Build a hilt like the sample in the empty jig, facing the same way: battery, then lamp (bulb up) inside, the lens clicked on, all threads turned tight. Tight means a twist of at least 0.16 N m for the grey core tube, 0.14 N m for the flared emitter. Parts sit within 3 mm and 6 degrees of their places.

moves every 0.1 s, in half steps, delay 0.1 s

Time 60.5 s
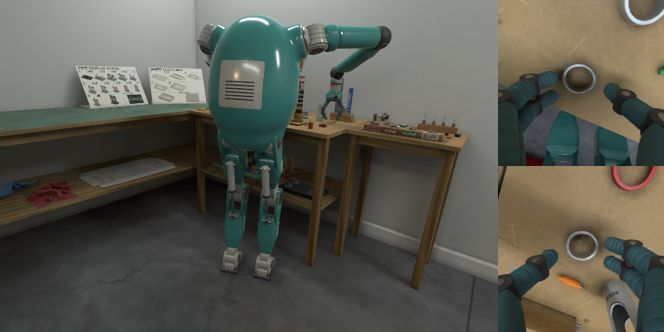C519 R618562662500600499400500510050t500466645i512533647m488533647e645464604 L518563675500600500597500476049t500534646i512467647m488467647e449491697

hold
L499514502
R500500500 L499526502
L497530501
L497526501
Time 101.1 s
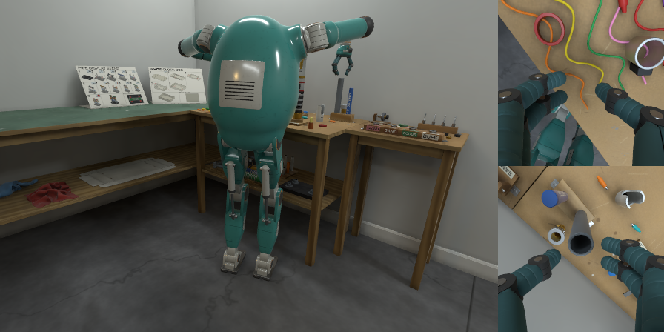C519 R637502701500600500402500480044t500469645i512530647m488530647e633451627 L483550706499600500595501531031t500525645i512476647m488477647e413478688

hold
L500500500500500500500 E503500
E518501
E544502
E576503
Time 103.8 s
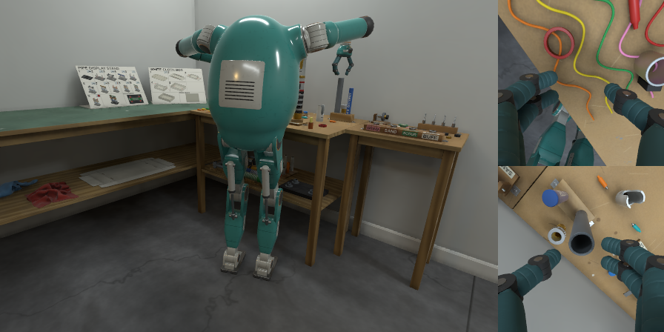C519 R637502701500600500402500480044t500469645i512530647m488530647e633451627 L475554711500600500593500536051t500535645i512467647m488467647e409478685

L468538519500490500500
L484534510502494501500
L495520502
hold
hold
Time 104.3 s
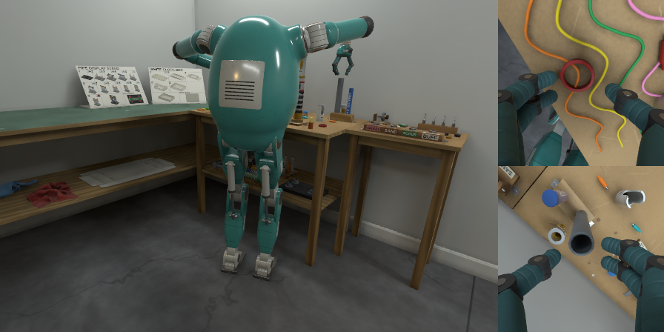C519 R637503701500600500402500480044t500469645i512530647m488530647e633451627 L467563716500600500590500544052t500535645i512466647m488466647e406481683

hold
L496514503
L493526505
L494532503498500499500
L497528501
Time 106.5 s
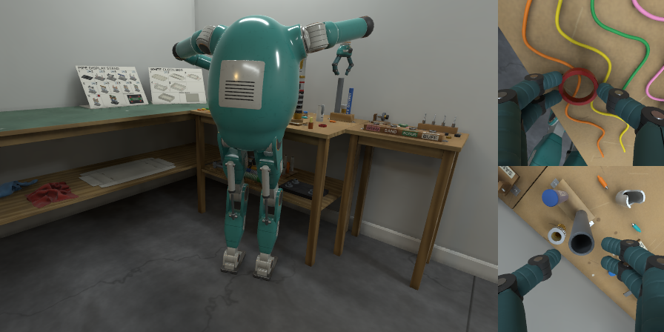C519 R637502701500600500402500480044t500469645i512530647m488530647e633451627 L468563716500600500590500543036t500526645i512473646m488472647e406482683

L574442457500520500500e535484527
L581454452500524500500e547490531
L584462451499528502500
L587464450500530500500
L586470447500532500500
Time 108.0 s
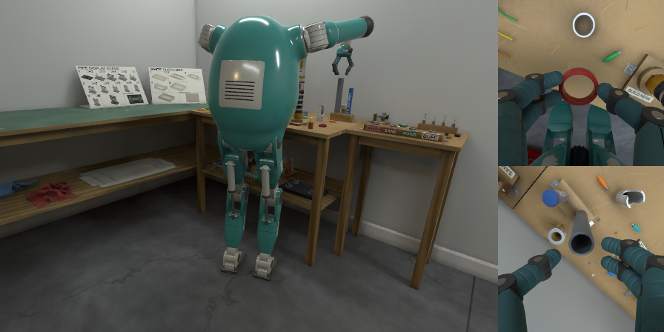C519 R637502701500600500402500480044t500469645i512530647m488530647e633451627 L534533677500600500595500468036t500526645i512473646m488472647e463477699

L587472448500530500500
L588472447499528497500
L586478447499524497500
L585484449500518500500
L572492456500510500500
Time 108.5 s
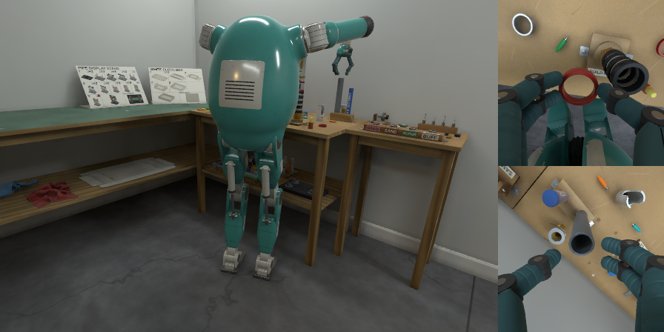C519 R637502701500600500402500480044t500469645i512530647m488530647e633451627 L557526663500600500583499443036t500526645i512473646m488472647e490472692

L550506469
L527512482501502498500
hold
hold
hold
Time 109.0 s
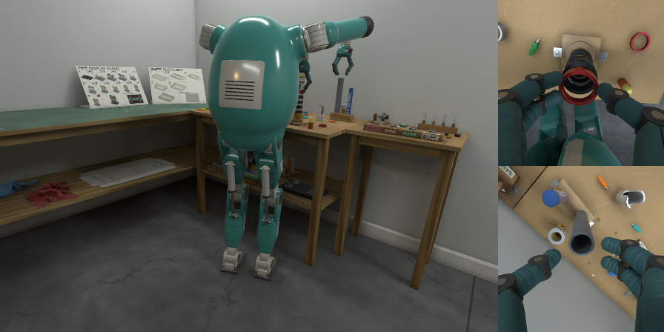C519 R637502701500600500402500480044t500469645i512530647m488530647e633451627 L569526655500600500579500439036t500526645i512473646m488472647e502472686

L500500500
E494499
E475495
E447489
E415483
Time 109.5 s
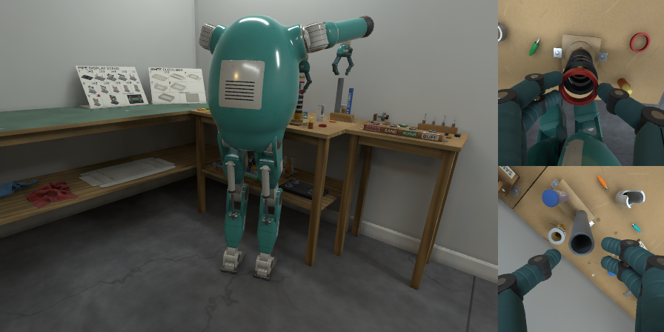C519 R637502701500600500402500480044t500469645i512530647m488530647e633451627 L569526655501600500579500439036t500526645i512473646m488472647e501472686

E386477
E362472
E346468
E339467
E341467
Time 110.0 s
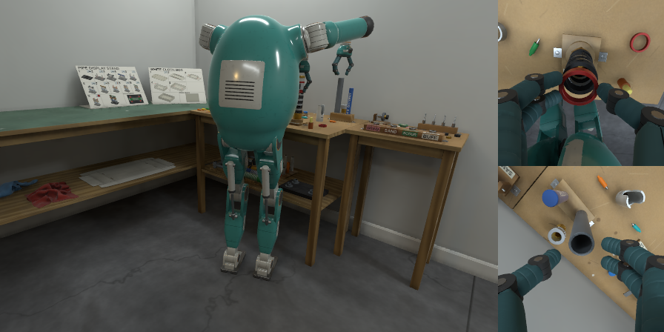C519 R637502701500600500402500480044t500469645i512530647m488530647e633451627 L569526655501600500579500439036t500526645i512473646m488472647e501472686

E353470
E373474
E401480
E434486
hold
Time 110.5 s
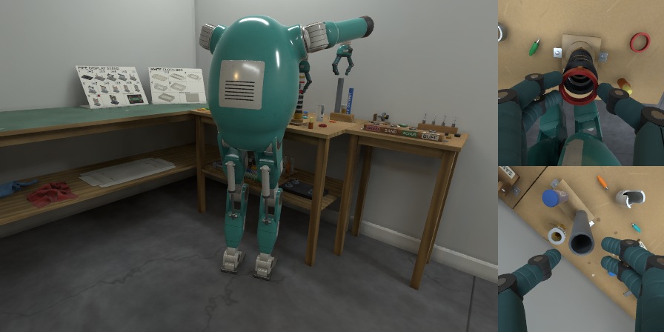C519 R637502701500600500402500480044t500469645i512530647m488530647e633451627 L569526655501600500579500439036t500526645i512473646m488472647e501472686

hold
hold
hold
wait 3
L500510500
L501518498
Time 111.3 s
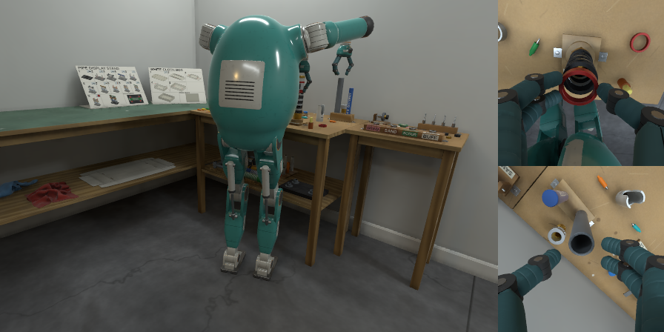C519 R637502701500600500402500480044t500469645i512530647m488530647e633451627 L569526655501600500579500439036t500526645i512473646m488472647e501472686

L501520498
L500516500t500494499i500505499m500506499
Lt500498500i500502500m500502500
Lt500501500i500499500m500499500
L500500500t500502500i500498500m500498500
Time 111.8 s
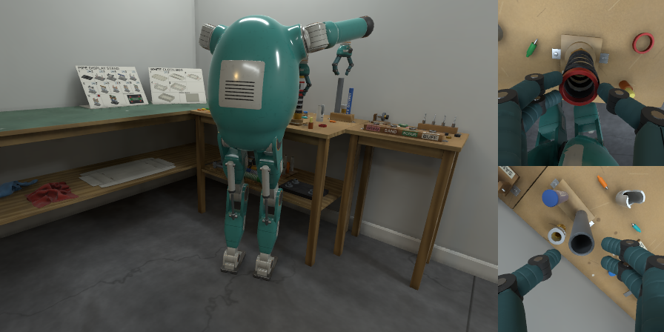C519 R637502701500600500402500480044t500469645i512530647m488530647e633451627 L569530655500600500579500439037t500526646i512473647m488472647e501474686

Lt500503500i500496500m500496500
Lt500504500i500496500m500496500
Lt500504500i500498500
Li500499500m500499500
L500496500t500502500
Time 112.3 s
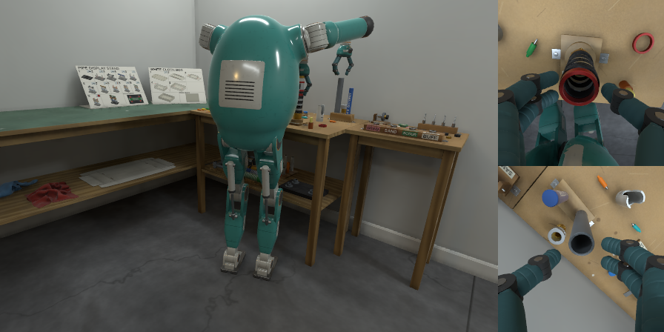C519 R637502701500600500402500480044t500469645i512530647m488530647e633451627 L569530655500600500579500439046t500531646i512469647m488467647e501474686

L500476500m500501500
L498456503
L483450516500496500500
L466458533500492500500t500502500i500498500m500499500
L446480554500482500500
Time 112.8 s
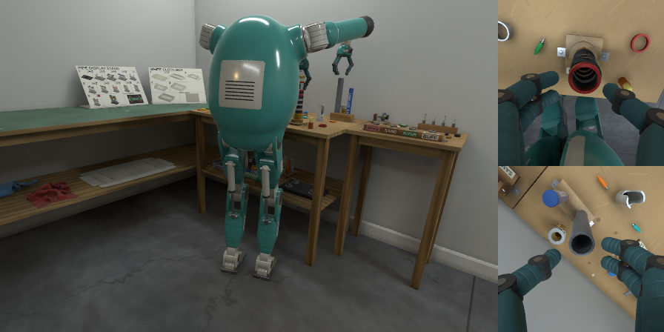C519 R637502701500600500402500480044t500469645i512530647m488530647e633451627 L567522658501600500581500441047t500533646i512468647m488468647e500470687

L431506571499474502500
L424524575499468502500
L425532574500464500500
L428538573500462500500
L429538571500462500500
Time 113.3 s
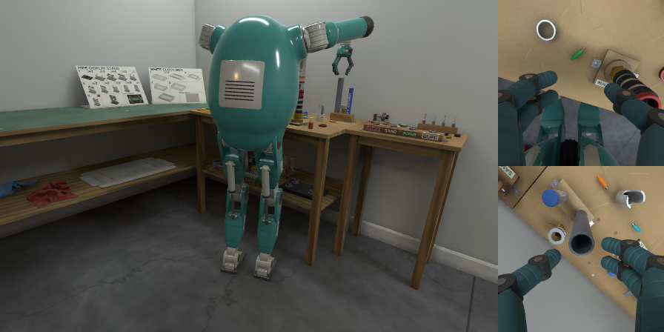C519 R637503701500600500402500480044t500469645i512530647m488530647e633451627 L548525676501600500593499465050t500534646i512467647m488467647e480471696

L428540573500462500500
L426538572500462500500
L429538571500462500500
L429538571500462500500
L429538571499464502500
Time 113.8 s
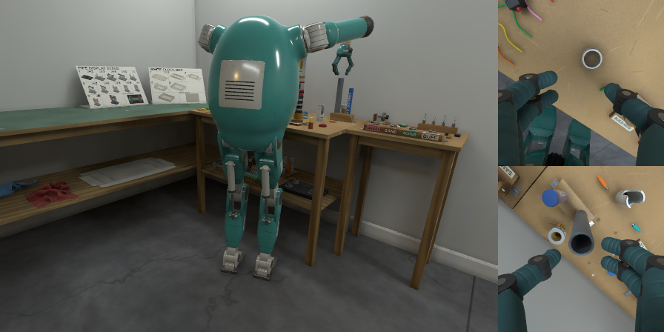C519 R637502701500600500402500480044t500469645i512530647m488530647e633451627 L529536695501600500600499500050t500534646i512467647m488467647e457477700

L429538571499464502500
L429540571502462501500
L427542570502464501500
L428544569500470500500
L436548564500476500500
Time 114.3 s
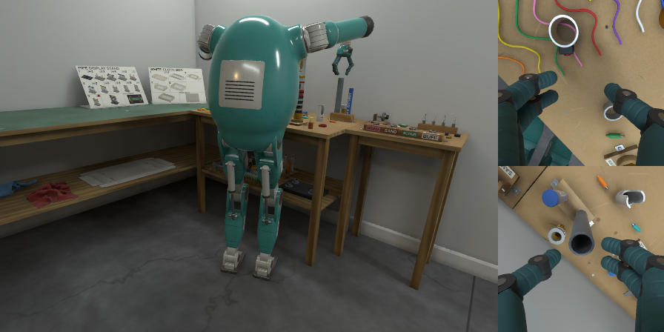C519 R637502701500600500402500480044t500469645i512530647m488530647e633451627 L509547714500600500595500533050t500534646i512467647m488467647e439481698

L452546548500486500500
L472538527
L488522512
L496508502502500501500
hold
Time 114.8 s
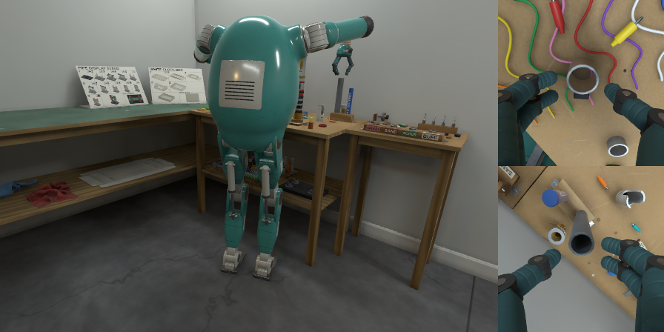C519 R637502701500600500402500480044t500469645i512530647m488530647e633451627 L500556723500600499591500541050t500534646i512467647m488467647e433485696

hold
R501520498
R503538495
R503546495
R501538498
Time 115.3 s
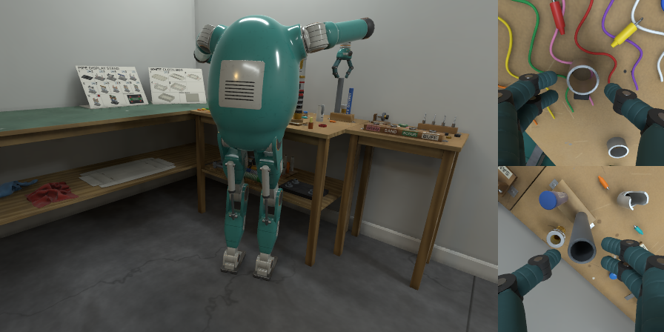C519 R637508700500600500402500480044t500469645i512530647m488530647e634453626 L500556723500600500591500541050t500534646i512467647m488467647e433485696

R500524500
hold
hold
Rt500504500i500496500m500496500
Rt500511500i500489500m500489500
Rt500505499i500496499m500496499
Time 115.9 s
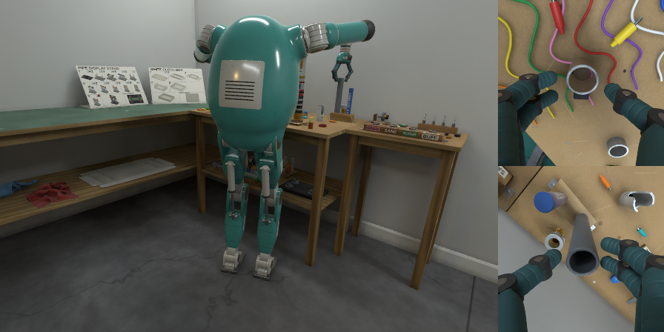C519 R637512700500600500402500480040t500471645i512528647m488528647e634455626 L500556723500600500591500541050t500534646i512467647m488467647e433485696

Rt500502500i500498500m500498500
Rt500501500i500499500m500499500
Rt500510498i500492499m500492499
Rt500517494i500486496m500486496
Rt500499500i500499500m500499500
Rt500506498i500495498m500494498
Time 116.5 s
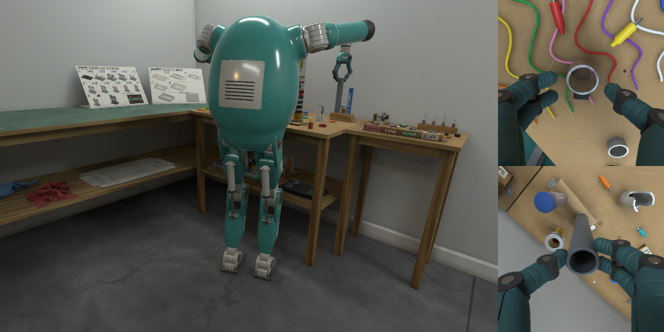C519 R637512700500600500402500480025t500479645i512520646m488522646e634455626 L500556723500600500591500541050t500534646i512467647m488467647e433485696

Rt500515495i500489497m500488497
R500496500t500521492i500486495m500484495
R500476500i500486495
R499454502t500520492i500485495m500483494
R498440499
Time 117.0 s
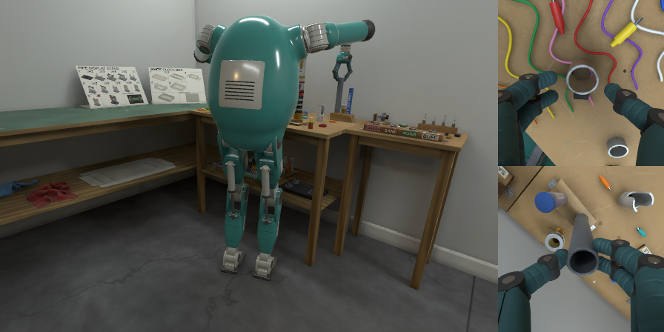C519 R637510700500600500402500480024t500480645i512520646m488521646e634455626 L500556723500600500591500541050t500534646i512467647m488467647e433485696

R491434495
R469436481500494500500e500464484
R442438465500488500500
R425446450500478500500
R417450445499470502500
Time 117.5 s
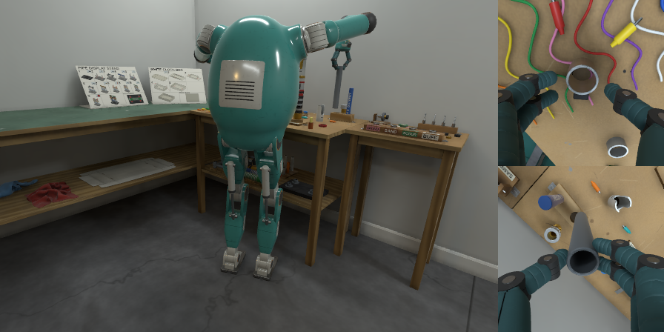C519 R631494696500600500403500476024t500480645i512520646m488521646e634447622 L500556723500600500591500541050t500534646i512467647m488467647e433485696

R413456443499468502500
R410456443499466502500
R409458442497466501500e500476481
R409456442499466502500e495470485
R410458441499466502500
